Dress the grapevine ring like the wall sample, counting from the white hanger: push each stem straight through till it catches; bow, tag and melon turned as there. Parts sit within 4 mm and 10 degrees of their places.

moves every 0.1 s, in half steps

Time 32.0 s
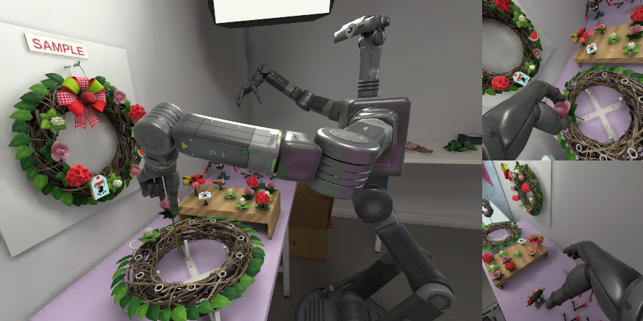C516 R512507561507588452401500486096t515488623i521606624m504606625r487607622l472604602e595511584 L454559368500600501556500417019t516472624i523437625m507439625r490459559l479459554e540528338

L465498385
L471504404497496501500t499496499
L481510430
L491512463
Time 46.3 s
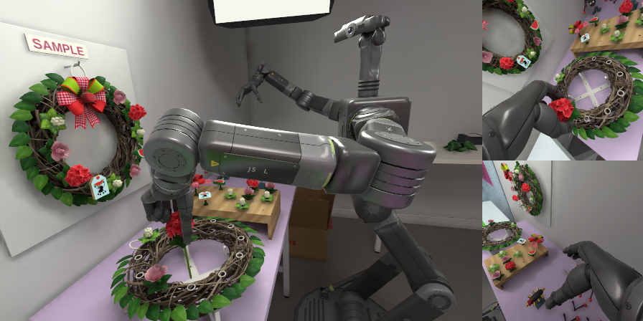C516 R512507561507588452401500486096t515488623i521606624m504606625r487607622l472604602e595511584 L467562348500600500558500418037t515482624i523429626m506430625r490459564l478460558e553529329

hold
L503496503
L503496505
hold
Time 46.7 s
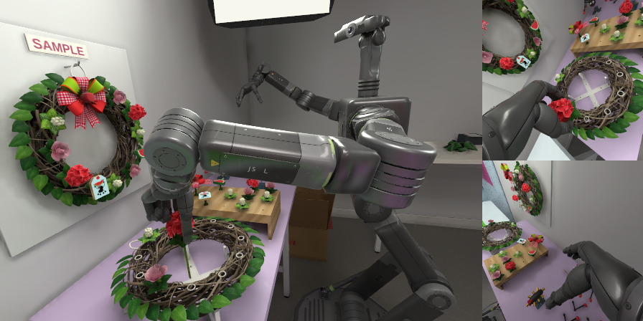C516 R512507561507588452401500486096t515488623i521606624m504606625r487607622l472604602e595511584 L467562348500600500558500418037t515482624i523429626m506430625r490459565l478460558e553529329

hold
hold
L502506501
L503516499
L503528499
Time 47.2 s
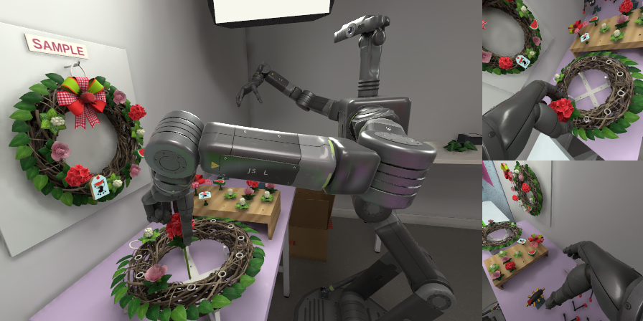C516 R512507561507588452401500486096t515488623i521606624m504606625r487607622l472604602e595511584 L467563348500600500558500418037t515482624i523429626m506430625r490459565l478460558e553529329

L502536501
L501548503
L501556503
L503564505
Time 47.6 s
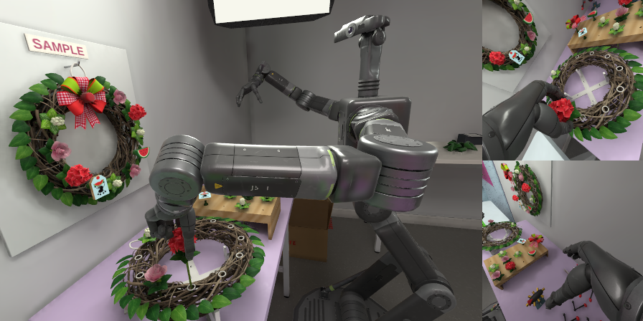C516 R512507561507588452401500486096t515488623i521606624m504606625r487607622l472604602e595511584 L467572348500600500558500418037t515482624i523429626m506430625r490459565l478460558e554530329

L503566505e503502497
L503560505
L503550505
L503540503
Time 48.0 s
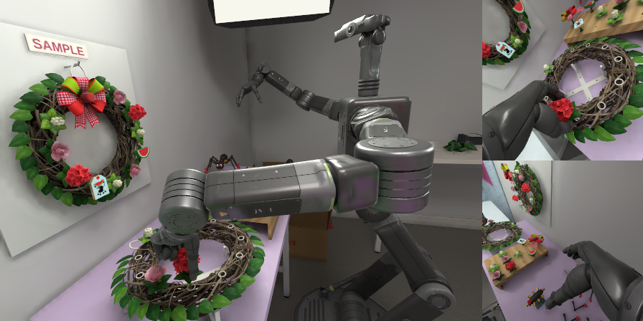C516 R512507561507588452401500486096t515488623i521606624m504606625r487607622l472604602e595511584 L467585349500600500558500418037t515482624i523429626m506430625r490459565l478460558e554531329

L503530503
L502520501
L502516501
L502510501
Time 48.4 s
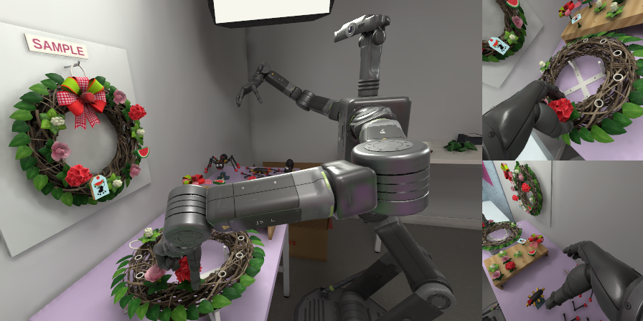C516 R512507561507588452401500486096t515488623i521606624m504606625r487607622l472604602e595511584 L467590349500600500558500418037t515482624i523430626m506430625r490459564l478460558e554532329

L501508503
L502510501m500499500
L502512501
hold
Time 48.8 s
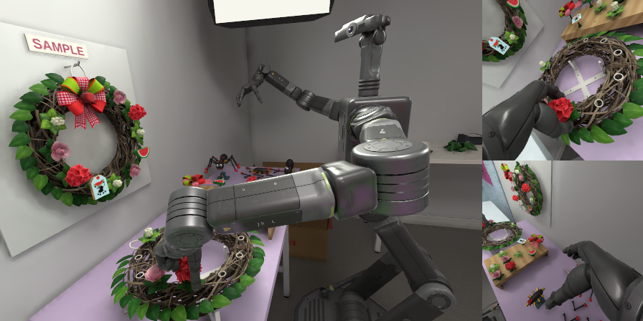C516 R513507561507588452401500486096t515488623i521606624m504606625r487607622l472604602e595511584 L467591349500600501558501419037t515482625i524430625m506431625r490459564l478460558e554532329

hold
L503504499
L503496499
hold
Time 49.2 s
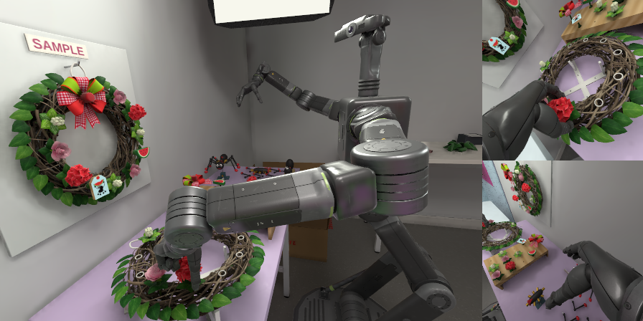C516 R513507561507588452401500486096t515488623i521606624m504606625r487607622l472604602e595511584 L467590349500600501558501418037t516482625i524430626m506430625r490459564l478460558e554532329

hold
hold
hold
L502496501t500499500i500501500
L502494501t500501500i500501500
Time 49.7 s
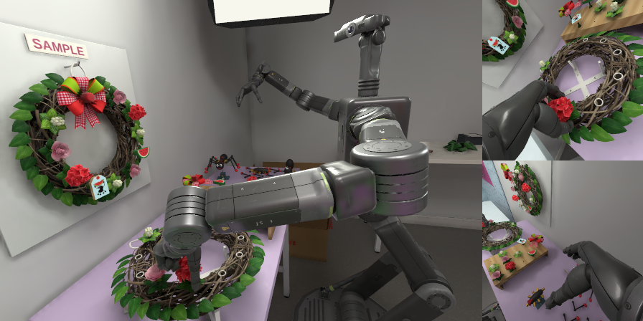C516 R512507561507588452401500486096t515488623i521606624m504606625r487607622l472604602e595511584 L467590349500600500558500418038t516482625i524429626m506430625r490459565l478460558e554532329

Li500499500m500499500
L502492501t500502500i500498500m500498500
Lt500503500i500497500m500497500
L501492503t500503500i500497500m500497500
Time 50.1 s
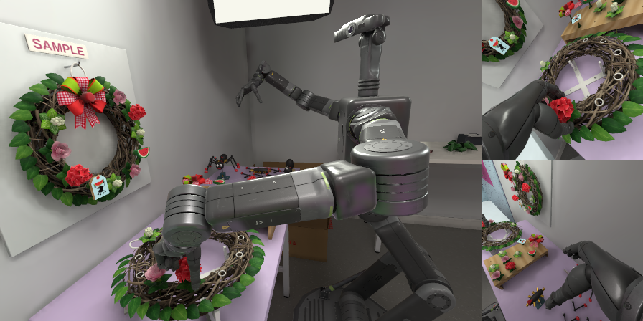C516 R512507561507588452401500486096t515488623i521606624m504606625r487607622l472604602e595511584 L467590349500600500558500418042t515484625i524426626m506428625r490459565l478460558e554532329

L501492503t500508500i499489499m500490500l500500501
L502490501t500512500i499486499m500485500r500500501
L502478501t500509500
L502458501t500504500i500495500
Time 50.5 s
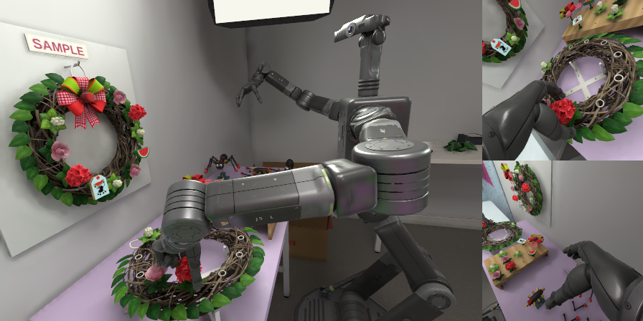C516 R512507561507588452401500486096t515488623i521606624m504606625r487607622l472604602e595511584 L467587349500600500558500418068t515495625i523412625m506413625r490459565l478460559e554531329

L504424506500502500500
L510402514500504500500
L526412547500508500500
L542444582500512500500
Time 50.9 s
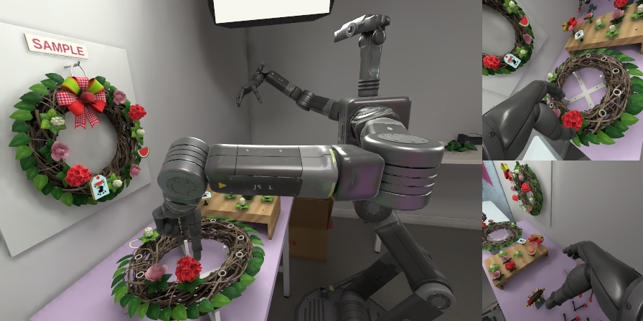C516 R512507561507588452401500486096t515488623i521606624m504606625r487607622l472604602e595511584 L469571354500600500555500416069t515495625i523411625m506412625r490459566l478460559e556529328

L553474605500516500500
L558492610500518500500
L559502613500520500500
L557504612500520500500
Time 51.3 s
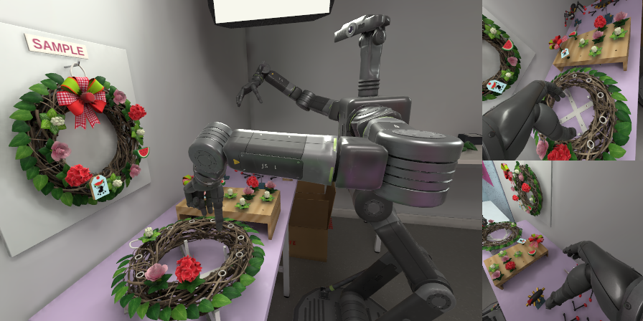C516 R513507561507588452401500486096t515488623i521606624m504606625r487607622l472604602e595511584 L480570376500600500544500410069t515495625i523411625m506412625r490459566l478460559e559527326

L557504612500522500500
L557504612501522498500
L557504612503522499500
L558504610502522501500e468508512
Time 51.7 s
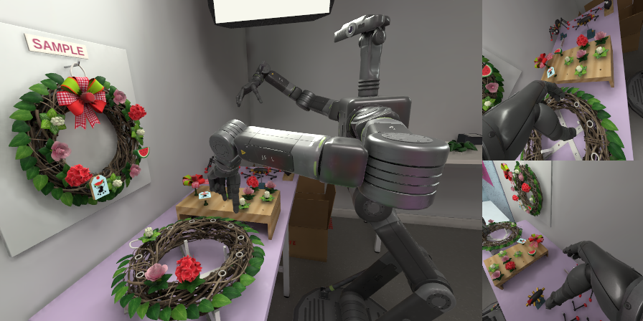C516 R512507561507588452401500486096t515488623i521606624m504606625r487607622l472604602e595511584 L489571395500600499532499405069t515495625i523411625m506412625r490459566l478460559e557529328

L558504610500524500500e459508520
L556502610500524500500e451508528
L557504612500524500500
L556504610502522501500
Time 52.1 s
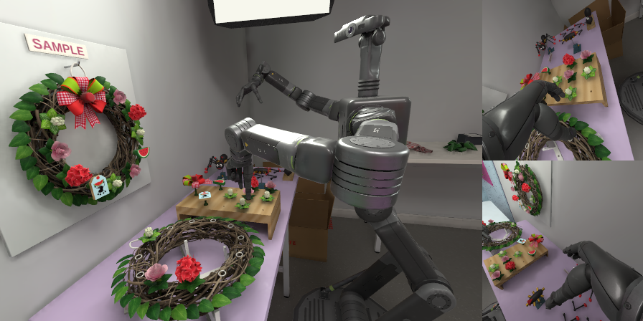C516 R512507561507588452401500486096t515488623i521606624m504606625r487607622l472604602e595511584 L500572417500600499516499401069t515495625i523411625m506412625r490459566l478460559e548531332

L558504610502522501500
L558504610500522500500
L558504610500522500500e426514568
L556504608500520500500e428512575
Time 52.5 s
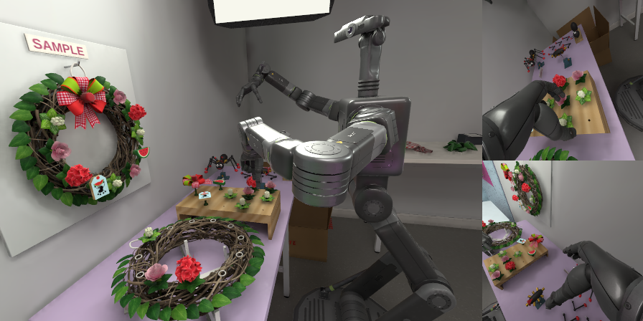C516 R512507562507588452401500486096t515488623i521606624m504606625r487607622l472604602e595511584 L512573442500600499500499400069t515495625i523411625m506412625r490459566l478460559e534534343

L556504608502520501500e432512582
L556504608502518501500e434514594
L557512606501518498500e439514600
L553518600500514500500
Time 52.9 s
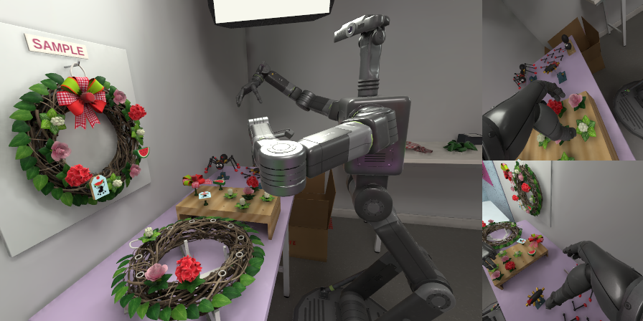C516 R512507562507588452401500486096t515488623i521606624m504606625r487607622l472604602e595511584 L522575463500600499487499401069t515495625i523411625m506412625r490459566l478460559e520537361

L539524572502510501500
L526524543502508501500
L512518515
hold
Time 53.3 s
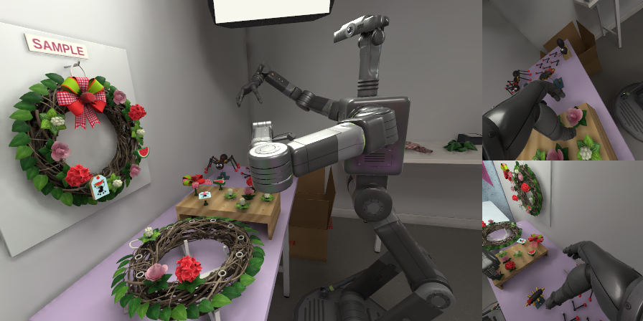C516 R513507562507588452401500486096t515488623i521606624m504606625r487607622l472604602e595511584 L526580472500600499482499402069t515495625i523411625m506412625r490459566l478460559e515540372

hold
hold
hold
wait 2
L500498494
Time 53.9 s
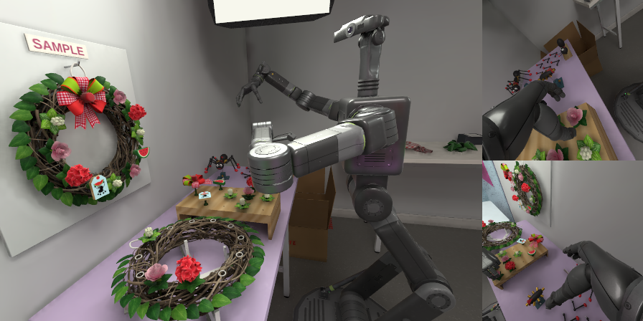C516 R512507562507588452401500486096t515488623i521606624m504606625r487607622l472604602e595511584 L526580472500600499483499402069t515495625i523411625m506412625r490459566l478460559e516540372

hold
hold
hold
L501512498t500499500i500503500m500502500
L501526498t500496500i500505500m500505500
